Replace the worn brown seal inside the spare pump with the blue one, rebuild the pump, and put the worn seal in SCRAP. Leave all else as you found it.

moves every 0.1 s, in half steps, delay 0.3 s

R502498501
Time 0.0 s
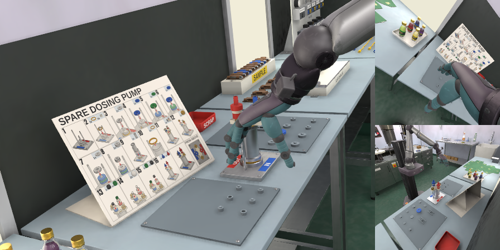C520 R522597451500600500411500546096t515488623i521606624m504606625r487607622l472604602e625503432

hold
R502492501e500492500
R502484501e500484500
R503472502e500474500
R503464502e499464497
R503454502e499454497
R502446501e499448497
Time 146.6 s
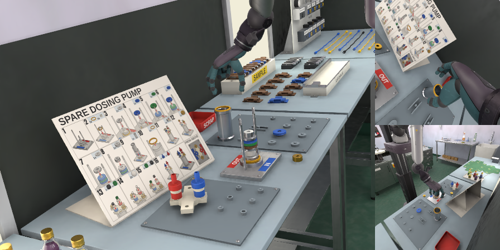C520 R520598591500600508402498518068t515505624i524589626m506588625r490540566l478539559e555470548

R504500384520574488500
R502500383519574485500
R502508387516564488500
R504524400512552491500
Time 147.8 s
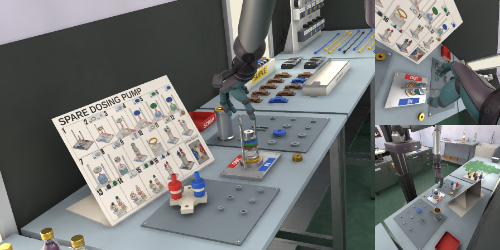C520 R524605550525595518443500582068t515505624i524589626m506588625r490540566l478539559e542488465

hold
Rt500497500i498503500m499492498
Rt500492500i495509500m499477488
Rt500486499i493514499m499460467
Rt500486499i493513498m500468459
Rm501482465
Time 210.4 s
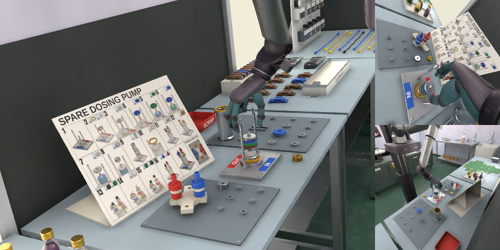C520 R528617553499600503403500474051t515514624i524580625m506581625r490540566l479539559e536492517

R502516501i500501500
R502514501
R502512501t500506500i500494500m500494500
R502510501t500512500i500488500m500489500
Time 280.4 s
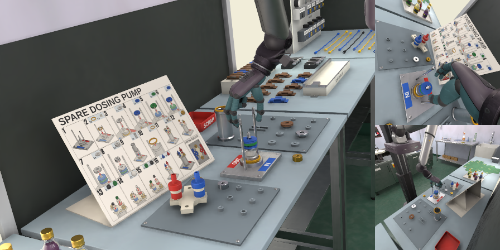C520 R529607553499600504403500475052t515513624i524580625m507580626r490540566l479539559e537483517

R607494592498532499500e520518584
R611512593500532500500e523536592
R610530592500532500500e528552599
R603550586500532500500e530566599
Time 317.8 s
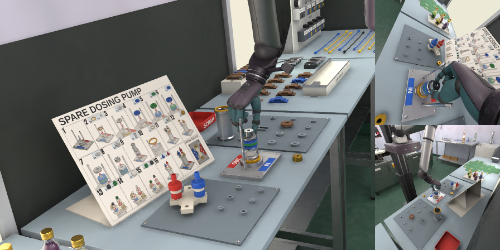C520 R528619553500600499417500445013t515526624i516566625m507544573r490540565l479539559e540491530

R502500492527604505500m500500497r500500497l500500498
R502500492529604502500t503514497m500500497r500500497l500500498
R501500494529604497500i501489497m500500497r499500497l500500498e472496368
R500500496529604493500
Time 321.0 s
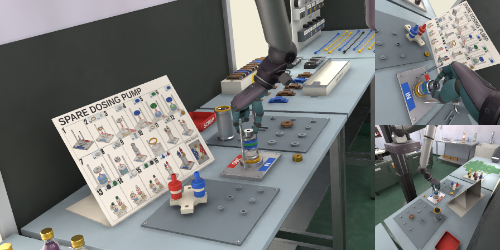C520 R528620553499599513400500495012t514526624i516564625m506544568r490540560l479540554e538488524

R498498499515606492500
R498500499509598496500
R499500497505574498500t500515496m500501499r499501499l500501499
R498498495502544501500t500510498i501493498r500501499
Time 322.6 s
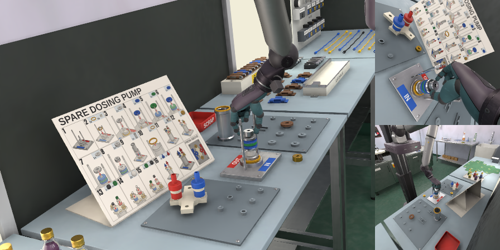C520 R527620553500599515400500498018t516523624i516569625m506543571r490540562l478539556e537487521

R512498502484438491500t500507499i501496499m500500499r500500499l500501499
R512498500493474496500t501514497i502489497m500500497r500500497l501500497
R508498498498500499500t501515496i502486496l501500497
R505498496507536504500m500500497r500500497l501500497
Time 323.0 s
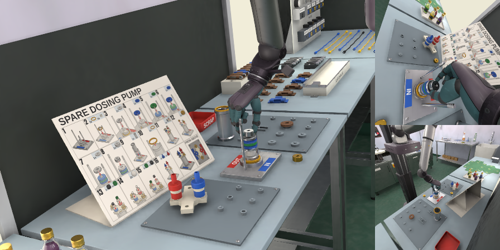C520 R528620553500600500415500447014t516526625i515566625m506543574r490540565l479539559e540491530

R503498495515572506500i502486496m500500497r500500497l501500497
R502498492523596508500m500500497
R502500492528604504500m500500497r500500497l500500498
R502500492530604500500t503515496m500500497l500500498
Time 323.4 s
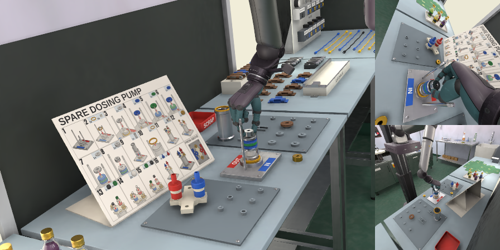C520 R528620553499600502409500458011t514528624i516565625m507544570r490540561l479539556e540490530

R501500494530604496500e472498359
R500500496529604493500i501489497m500500497r500501498l500501498
R499500497525606491500e486524304
R502500501518610492500e503546281
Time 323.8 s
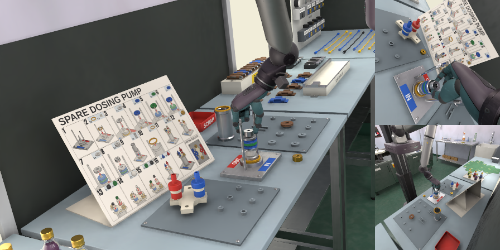C520 R528620553501599516400500507012t514526624i516563625m507544567r490540559l479539553e538487523

R500500500512606495500m500501498r499501499l500501499
R501498498506582497500
R500498496503554499500
Rr500502499l500501500
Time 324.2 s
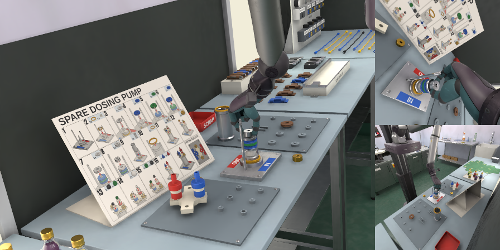C520 R528620553520595522425501566012t516527624i515564625m507544564r490541557l479540551e536491486

hold
hold
hold
hold
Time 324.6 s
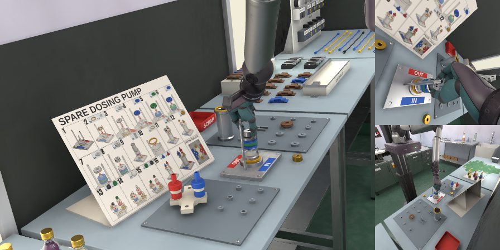C520 R528620553525595518442500582012t516528624i515565625m507545563r490543556l478542551e539498472

R504500500499486502500t501508498i501491497
R506498501499470502500t500502500i500498500
R508498502495442504500t500498500i500501500
R508498502493416505500t499496500i500503500e477446667
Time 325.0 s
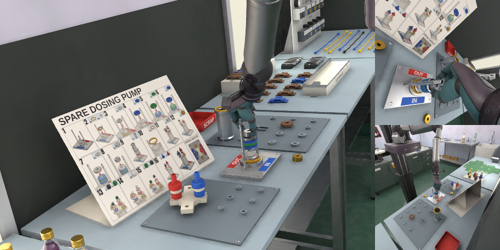C520 R528620553525595518442500582012t515528624i515565625m507545563r490543556l478542551e539499471

R506498501486398508500t499497500
R504498497478392511500
R503498495471390511500i500502500m500499505r500499502l500500502
R505498496467390507500m500499506r500498506l500499504e521496657
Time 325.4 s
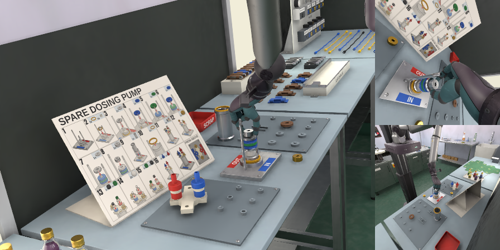C520 R529620554516596524415501553017t515525624i515568625m507545563r490543556l478542551e535490495

R507496499466390504500t499505500i500495500m500499510r500497510l501497508e523512624
R509496500465386497500t499500500i500495500e519524590
R510498503468386492500t499501500i500498500e513538564
R511498504476412489500t500506499i501498499r500500501e509530542
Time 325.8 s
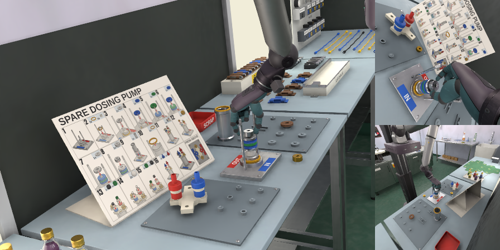C520 R527620553500599514400500495018t515523624i515569625m507543570r490541562l478540556e537488520

R511498504486446492500t500512498i501493498m500500498r500500497l500501498e505520523
R512498500495480497500t501515496i502488496m500500497l501500497e503506511
R508498498500506500500m500500497r500500497l501501497e500498500
R505498496509544505500t501513497i502486496m500500497r500500497l501501497e499482490
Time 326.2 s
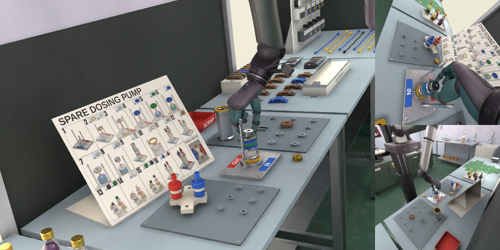C520 R528620553500600500416500447013t515526624i515565625m507543573r490540565l479539559e539493528

R502498492519578508500t501512497m500500497r500500497
R502498492526600507500t502512497m500500497r500500497l500500498
R502500492529606505500t503514497i502488497m500500497r500500497l500500498
R501500494530608500500
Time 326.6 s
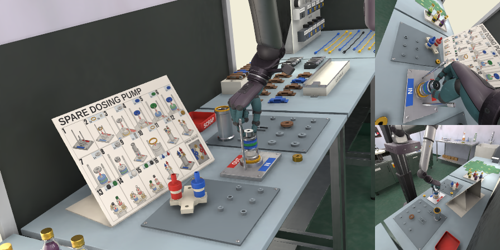C520 R528620553498600503408499461012t514527624i516564625m507543569r490540561l479540555e539491527

R500500496530606496500i501490497m500500497r500501498l500501498
R500500496527606492500
R501500498521606491500e493520316
R503500499515606492500t503516496m500501498r500501499l500501499
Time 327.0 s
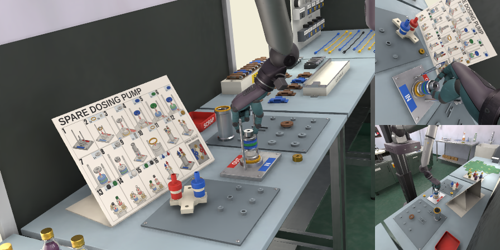C520 R528620553503598519402500518012t514526624i516563625m507543566r490540558l479540553e536487514

R503500499510598494500
R501500498506574497500
R502500496t500509498i501493498
R504500497499506502500t499501500i500498500m500500501
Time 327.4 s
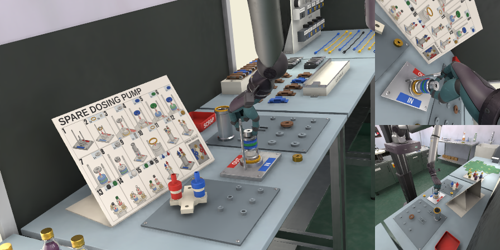C520 R528620553521595522427500568012t517527624i515564625m507544563r490541557l478542551e536491486

R507498499498472504500t500497500i500501500
R508498502495440504500t500495500i500502500
R507498499493416505500
R502498496486402508500e495464677
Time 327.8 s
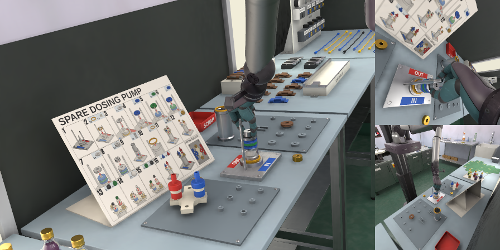C520 R528620553524595520436500577014t516526624i515566625m507544563r490542557l478542551e537494479

R501498494478396511500i500502500m500499504r500500503l500500502
R504498493472394510500i500502500m500500506r500499504l500498505e519490670
R503496495468394508500t499501500i500502500m499500506r500499503l500499503e524496648
R504496497466394504500t499504500i500497500m499500507r500499507l501498506e524508618
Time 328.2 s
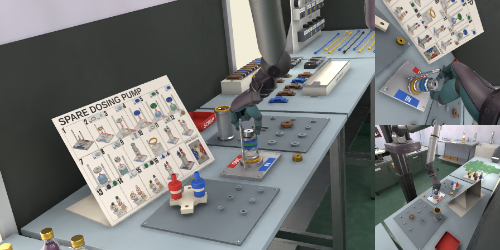C520 R529620554511596524408501539018t516523624i515568625m507544565r490541557l478542552e535488505

R505496498465390497500t500505500i500496500
R509498500468386492500t500500501i500496500e518528571
R511498501475408491500t500503499i500499499e512528545
R512498500483442493500t500509498i501495499m500500498r500500498l500500499e505524523
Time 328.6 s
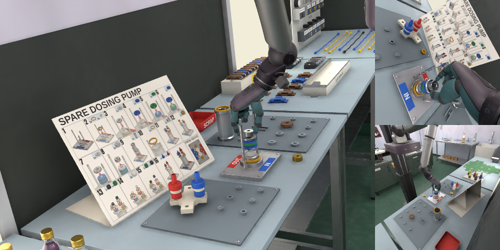C520 R527620553499599510402500481016t515524624i515567625m506543573r491540565l479539558e538488525

R511496497493476496500t501515496i502488497m500500497r500500497l500500497
R509496496498502499500m500500497l501500497
R506498494507536504500i501487496m500500497r500500497
R504498493514570508500t502512497i502486496m500500497r500500497l501501498
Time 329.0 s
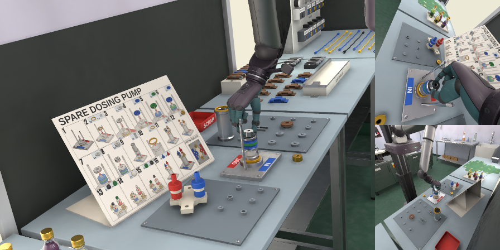C520 R528620553500600499417500445012t515528624i516566625m506543572r491540564l479539558e540492530

R503498490523594508500m500500497l500500498
R503498490527602505500m500500497r499500497l500500498
R501500489530604500500t503514497m500500497l500500498e475490395
R499500493529604497500i501489497m500500497r500501497l500501498e470500354
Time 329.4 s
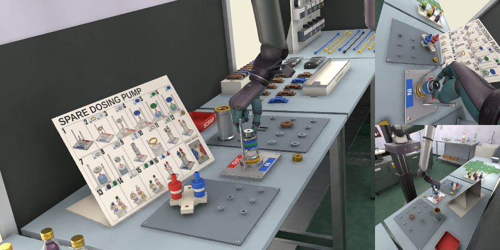C520 R528620553498600504406500465012t514528624i516565625m506544569r491540561l479540555e540490530

R498500495529606493500
R500500496524608493500t504515496m500501498r500501498l500501498e486518308
R501500498518610492500e503538285
R501500498510604494500
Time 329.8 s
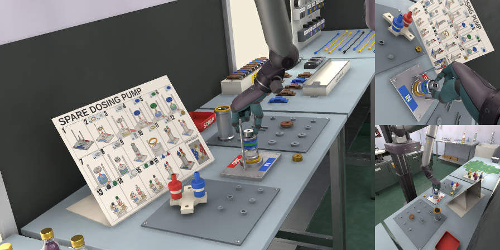C520 R528620553505598519402501521012t514526624i516563625m506544565r490540558l479540553e537487517

R500498496506580497500m500501499r500501499l500501499
R498498495503548499500t501510498i501493498m500500499l500501500
R500498496501510503500t500502500i500498500m500499500r500500501l500500501
R504498497499476502500t500497500i500501500m500499501r500499501l500499501
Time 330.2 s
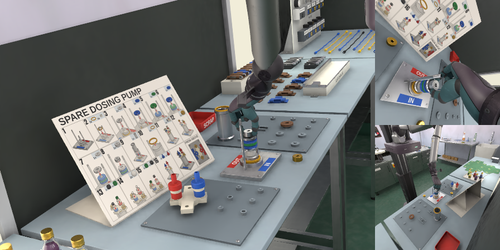C520 R529620553523595520433500575012t516527624i516564625m506545563r490541557l478541551e536494480

R506498501496440503500t501496500i500502500m500500501l500499500e479452625
R507498499493414505500
R505498498485398510500
R504498493478394511500i500502500m500499504r500500502l501499502
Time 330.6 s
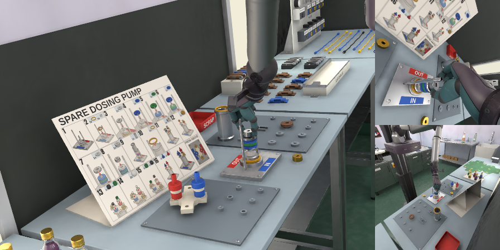C520 R529620554522595522430500571015t515525624i516567625m506544564r490541557l478541552e536493483

R504498493472394510500m500499507r499501505l501499505e515488672
R505498496467394507500t499500500i499502500m500499507r500500505e521500646
R507496499465392501500t499505500i499496500m500500506r500500507l500499506e521514616
R509498500465386497500t499500500
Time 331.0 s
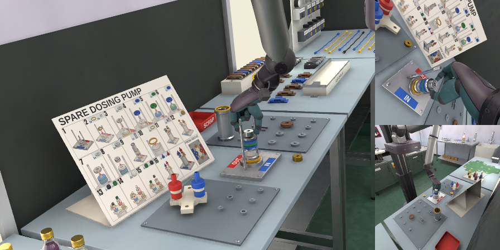C520 R528620554508597523405501530018t516523624i516568625m506544566r490540558l478540553e535489504

R510498503468386492500t500502500i500499500
R512498502476414489500t500506499i501497499r500500499l500501500
R512498502486448492500t500511498i501492498m500500497r500500497l501501498
R510498499495482497500t501514496i502488496l501501497
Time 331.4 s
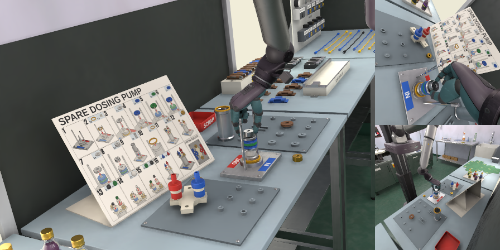C520 R527620553498600505407500463017t515523625i515566626m506543574r490541566l478539560e538491526

R506498497502510501500t501511497m500500497r500500497
R503498495511548506500t501512497i502486496m500500497r500500497l500500498e496482482
R502498492519582508500m500500497r500500497l500500498
R502498492526602507500m500500497r500500497l500500498e491466454
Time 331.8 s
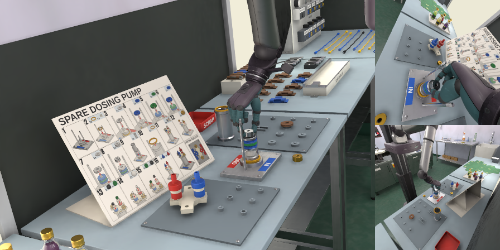C520 R528620553500600499416500446012t515528624i516566625m506543571r490541563l479540557e539492529

R502498492528606504500t503514497i501489497m500500497r500500497l501501498e484472425
R501500494530606498500e479484393
R500500496528606495500t504515496m500500497r500501497l500501498
R500500496527606492500
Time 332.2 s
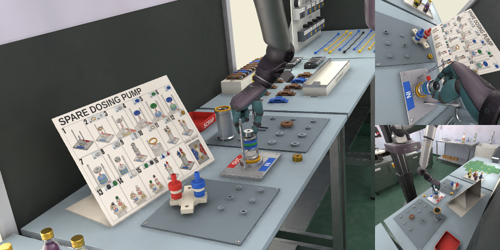C520 R528620553499599511400500491012t513526624i516563625m507543567r490541559l479540554e538488523

R501500498521606491500e494522315
R502500501515606492500m500501499r499501499l500501498
R501498498510596494500
R500498496505572498500
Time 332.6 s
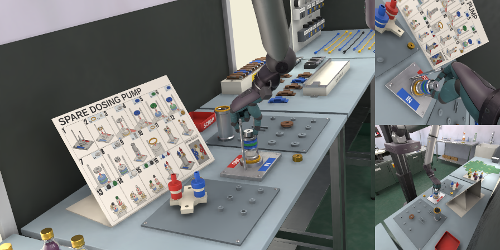C520 R528620553513596523411501546012t515526624i515563625m507543564r491541557l479541552e535488501

R498498495502544501500
hold
hold
hold
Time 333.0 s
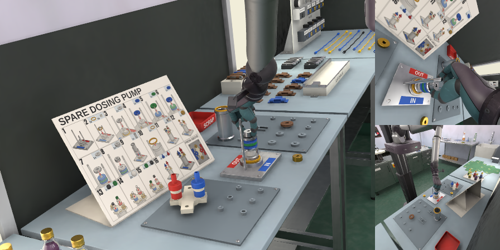C520 R528620553525595519440500580012t516527624i515564625m507544563r490542556l478542551e538496475

hold
hold
R504498500500486500500t501507498i501493498
R506498501499470502500t500501500i500499500
